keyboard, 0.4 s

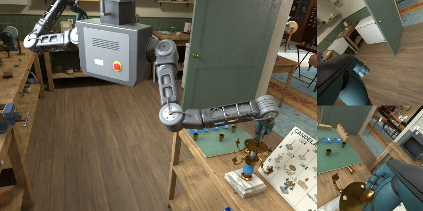R 477 577 861, 0 100 0, 63 0 77, 30, tips 15 24 124, 24 69 126, 7 70 125, -10 40 66. L -498 290 1666, 0 100 0, -43 0 -90, 96, tips 15 12 123, 21 -106 124, 4 -106 125, -13 -107 122. Base. Camera 861, 3 46 89, 100 -6 0

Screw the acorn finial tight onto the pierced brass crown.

R> d1 s1 q41 x1
